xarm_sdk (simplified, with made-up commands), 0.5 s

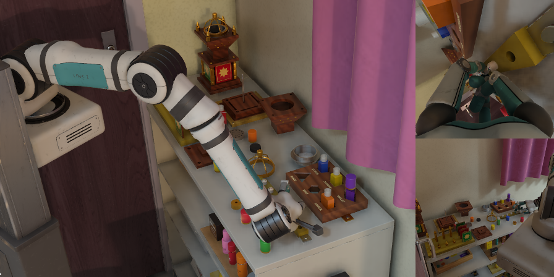R 417 -464 25, 73 44 -53, -63 73 -26, 13, tips 0 -12 145, -21 7 87, -10 -14 112, -9 13 147, -39 -13 146. Base. Camera -594 -1286 1115, 57 61 -55, 69 -72 -8
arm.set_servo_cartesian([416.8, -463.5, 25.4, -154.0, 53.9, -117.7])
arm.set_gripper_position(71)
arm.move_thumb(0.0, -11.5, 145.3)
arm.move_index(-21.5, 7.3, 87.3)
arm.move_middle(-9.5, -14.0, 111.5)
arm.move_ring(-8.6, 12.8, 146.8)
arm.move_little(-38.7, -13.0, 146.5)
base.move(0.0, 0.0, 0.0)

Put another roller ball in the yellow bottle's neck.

arm.set_servo_cartesian([418.0, -463.7, 39.3, -153.6, 53.9, -117.6])
arm.set_gripper_position(0)
arm.move_thumb(0.0, -8.0, 143.1)
arm.move_index(-20.1, 6.6, 93.4)
arm.move_middle(-11.5, -16.4, 104.8)
arm.move_ring(-6.1, 7.5, 143.9)
arm.move_little(-38.6, -13.0, 146.4)
